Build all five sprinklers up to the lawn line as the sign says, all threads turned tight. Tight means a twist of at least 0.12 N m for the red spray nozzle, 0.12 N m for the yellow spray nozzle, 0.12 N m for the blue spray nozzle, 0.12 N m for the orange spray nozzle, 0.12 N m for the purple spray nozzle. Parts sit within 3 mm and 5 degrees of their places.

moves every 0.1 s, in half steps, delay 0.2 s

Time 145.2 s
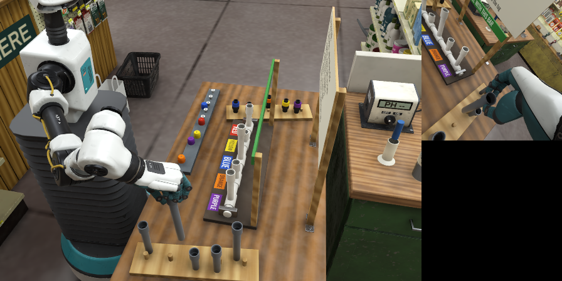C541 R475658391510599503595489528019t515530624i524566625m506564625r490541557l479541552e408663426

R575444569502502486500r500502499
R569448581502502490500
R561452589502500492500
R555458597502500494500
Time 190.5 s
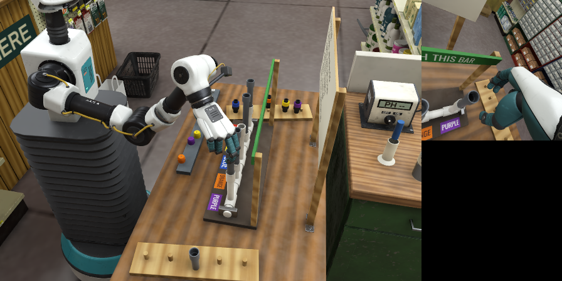C541 R499659423501600498560498420047t516516624i524578625m506578625r490541563l478539558e439672468

R449530413
R461544412r500499501
R471558414r500499501l501500500
R477566418
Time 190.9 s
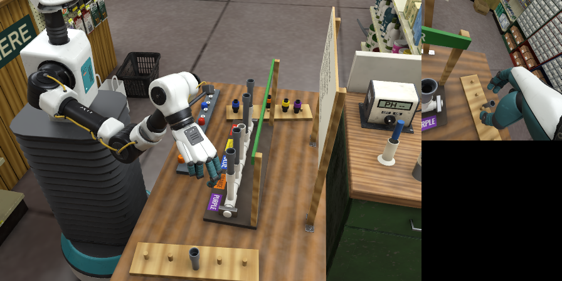C541 R489665404501600498560498420046t515516624i524577625m506577625r490541565l478539559e430677453

R479572422
R479574426
R477578436500500500500
R477582450502500500500
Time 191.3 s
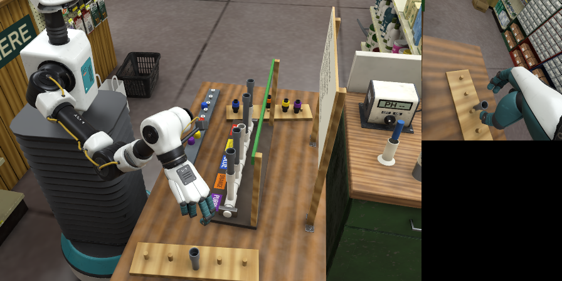C541 R484682386501600499560499420046t515516624i524577625m506577625r490540566l479539559e419683442

R482574468
R488558486
R492534496500500500500
R496514502
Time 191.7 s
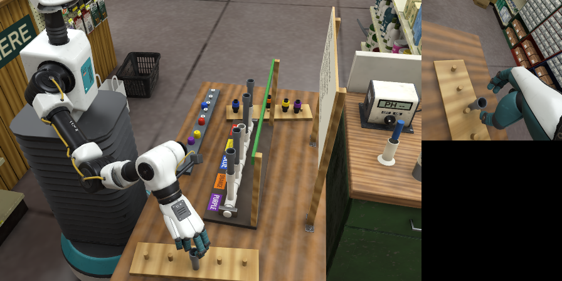C541 R481696379501600500560500420046t515516624i524577625m506577625r490540566l479539559e410689437

hold
hold
R502508502t500505500i500496500m500495500
R504520502
R504526502i500496500m500495500
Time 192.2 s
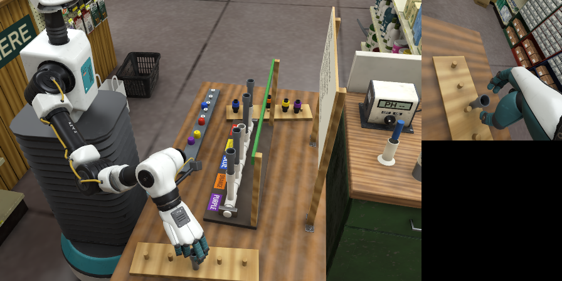C541 R481698379500600500560500420045t515516624i524577625m506577625r490540566l479539559e409690437

R500520502t500504500i500496500m500495500
R498512502t500504500i500496500m500495500
R498504502t500504500i500496500m500495500
Rt500504500i500496500m500495500
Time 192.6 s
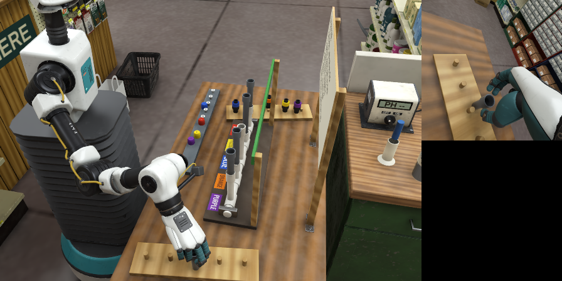C541 R482703379500600500560500420033t515522624i524571625m506570625r490540566l479539559e408693438

Rt500504500i500496500m500495500
R498496504t500504500i500496500m500494500
Rt499505500i500496500m500494500
Rt499500500i500496500m500500499
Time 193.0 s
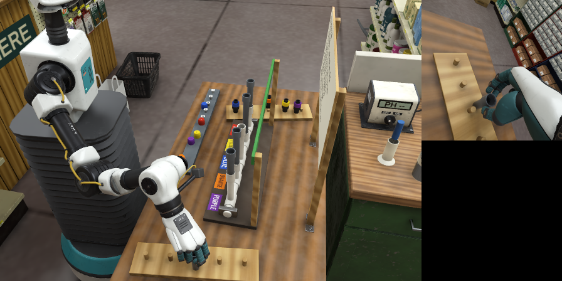C541 R482704379500600500560500420023t516527625i524565625m506564626r490540566l479539559e408693438

Ri500496500
Rt500503499i500501500m500497499
Rt501510498i500499499m500494499r500500499
Rt501514497i499497499m500492498r500500497l500500497
